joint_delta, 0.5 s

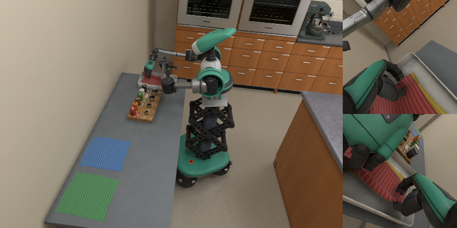R joints 47 53 -31 91 91 -78 -69, 536 -262 40, 20 -2 -98, 10 100 0, 24, tips 15 27 124, 24 66 125, 6 66 125, -10 41 63, -22 40 58. L joints 84 -2 -87 81 84 -55 -15, 376 -245 39, 0 0 -100, 9 100 0, 24, tips 15 -28 124, 24 -67 125, 6 -66 125, -10 -41 65, -22 -39 60. Torso joints 229. Base. Camera 243 1696 1190, 3 -78 -62, -99 -9 7

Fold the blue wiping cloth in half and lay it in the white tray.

R505505504501505493501501t500500500i500501500m500500500r500499502l501499502 L513496495495517502494499t500500500i500500500m500500500r500501501l500500500 B500500500
